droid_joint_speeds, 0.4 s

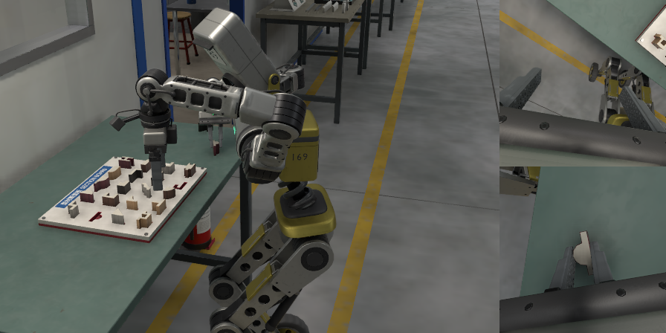R joints 87 129 -93 131 113 -86 -92, 163 -385 33, -2 42 -91, 100 5 0, 22. L joints 12 133 7 102 136 -99 14, 303 385 294, 0 0 -100, 0 -100 0, 110. Torso joints 286. Base. Camera 185 1669 907, -6 -90 -42, -100 7 -1

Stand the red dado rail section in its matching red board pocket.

[0.04, 0.01, 0.22, 0.00, 0.15, -0.19, 0.08, 1.00, 0.00, 0.01, 0.01, -0.01, 0.01, -0.01, -0.01, 0.00, -0.005, 0.000, 0.000, 0.000]
